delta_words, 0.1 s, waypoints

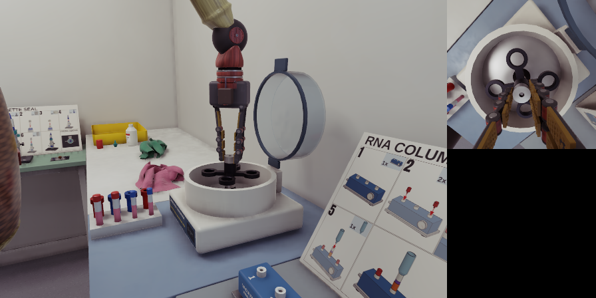R 15 195 738, 0 100 0, 96 0 -28, 28. Base. Camera 1204, 0 24 97, 100 1 0

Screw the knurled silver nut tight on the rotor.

R up 1 away 1 tipaway 1 cw 28 open 10 B500499500
